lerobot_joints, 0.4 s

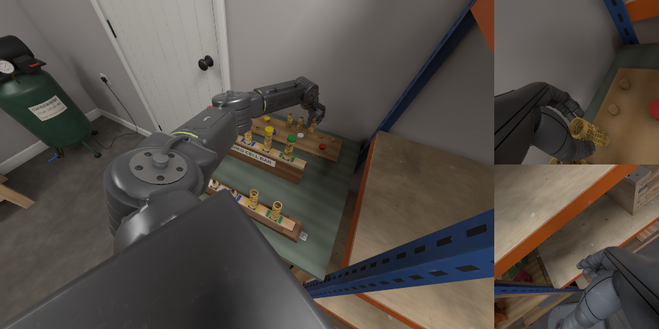R joints 111 127 -132 125 -76 56 -141, 264 -330 105, -14 87 -48, 76 -21 -62, 81, tips 13 -10 103, 18 89 104, 3 90 105, -11 90 102, -24 88 86. L joints 64 42 -65 48 71 -46 1, 685 388 74, 0 0 -100, -100 5 0, 33, tips 13 -17 105, 20 -62 106, 5 -62 105, -8 -34 55, -18 -33 50. Torso joints 792. Base. Head 53 53. Camera 97 59 594, 36 49 -80, 80 -60 0
{"right_j1.pos": 110.6, "right_j2.pos": 126.5, "right_j3.pos": -131.6, "right_j4.pos": 125.3, "right_j5.pos": -75.7, "right_j6.pos": 56.5, "right_j7.pos": -140.7, "right_grip.pos": 100, "right_thumb_x.pos": 12.5, "right_thumb_y.pos": -10.4, "right_thumb_z.pos": 103.3, "right_index_x.pos": 17.7, "right_index_y.pos": 89.0, "right_index_z.pos": 104.3, "right_middle_x.pos": 3.3, "right_middle_y.pos": 89.6, "right_middle_z.pos": 105.3, "right_ring_x.pos": -10.5, "right_ring_y.pos": 89.9, "right_ring_z.pos": 102.2, "right_little_x.pos": -23.7, "right_little_y.pos": 87.9, "right_little_z.pos": 85.8, "left_j1.pos": 64.5, "left_j2.pos": 41.8, "left_j3.pos": -65.1, "left_j4.pos": 48.1, "left_j5.pos": 71.0, "left_j6.pos": -45.6, "left_j7.pos": 0.7, "left_grip.pos": 40, "left_thumb_x.pos": 12.8, "left_thumb_y.pos": -16.8, "left_thumb_z.pos": 104.8, "left_index_x.pos": 19.6, "left_index_y.pos": -61.7, "left_index_z.pos": 105.6, "left_middle_x.pos": 4.8, "left_middle_y.pos": -62.2, "left_middle_z.pos": 105.4, "left_ring_x.pos": -8.3, "left_ring_y.pos": -33.6, "left_ring_z.pos": 55.2, "left_little_x.pos": -18.1, "left_little_y.pos": -32.6, "left_little_z.pos": 49.9, "t1.pos": 792.1, "forward.pos": 0.0, "left.pos": 0.0, "turn_left.pos": 0.0, "pan.pos": 53.4, "tilt.pos": 52.7}

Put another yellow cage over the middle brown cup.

{"right_j1.pos": 110.6, "right_j2.pos": 126.5, "right_j3.pos": -131.6, "right_j4.pos": 125.3, "right_j5.pos": -75.7, "right_j6.pos": 56.5, "right_j7.pos": -140.7, "right_grip.pos": 100, "right_thumb_x.pos": 12.5, "right_thumb_y.pos": -10.3, "right_thumb_z.pos": 103.3, "right_index_x.pos": 17.8, "right_index_y.pos": 89.0, "right_index_z.pos": 104.3, "right_middle_x.pos": 3.3, "right_middle_y.pos": 89.6, "right_middle_z.pos": 105.3, "right_ring_x.pos": -10.6, "right_ring_y.pos": 89.9, "right_ring_z.pos": 102.2, "right_little_x.pos": -23.7, "right_little_y.pos": 87.8, "right_little_z.pos": 85.8, "left_j1.pos": 64.3, "left_j2.pos": 41.7, "left_j3.pos": -65.0, "left_j4.pos": 47.9, "left_j5.pos": 70.9, "left_j6.pos": -45.3, "left_j7.pos": 0.6, "left_grip.pos": 32, "left_thumb_x.pos": 12.8, "left_thumb_y.pos": -21.8, "left_thumb_z.pos": 104.8, "left_index_x.pos": 19.6, "left_index_y.pos": -56.7, "left_index_z.pos": 105.6, "left_middle_x.pos": 4.8, "left_middle_y.pos": -58.2, "left_middle_z.pos": 105.4, "left_ring_x.pos": -8.3, "left_ring_y.pos": -33.6, "left_ring_z.pos": 54.7, "left_little_x.pos": -17.7, "left_little_y.pos": -32.5, "left_little_z.pos": 49.4, "t1.pos": 792.1, "forward.pos": 0.0, "left.pos": 0.1, "turn_left.pos": 0.0, "pan.pos": 53.4, "tilt.pos": 52.7}
